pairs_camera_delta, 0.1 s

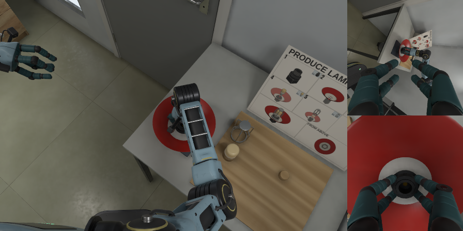R 38 31 965, 0 40 92, -82 -53 23, 34, tips 19 -24 131, 19 26 131, -19 25 131, -19 -25 131. L -365 -142 768, 86 22 45, 51 -34 -79, 26, tips 18 21 131, 19 -21 131, -19 -21 131, -19 21 131. Base. Camera 981, -1 -40 -92

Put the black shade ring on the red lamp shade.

R: position x=-1 y=+0 z=+1 rotation rx=+0.0 ry=+0.1 rz=+0.2 grip=-15 thumb thumb_x=+0 thumb_y=+16 thumb_z=-5 index index_x=+1 index_y=-25 index_z=-9 middle middle_x=+0 middle_y=-24 middle_z=-9 ring ring_x=+1 ring_y=+24 ring_z=-9 | L: position x=+0 y=+0 z=+0 grip=-1 thumb thumb_x=+0 thumb_y=+0 thumb_z=+0 index index_x=+0 index_y=+1 index_z=+0 middle middle_x=+0 middle_y=+0 middle_z=+0 ring ring_x=+0 ring_y=+0 ring_z=+0 | base forward=+0 left=+0 turn_left=+0.0
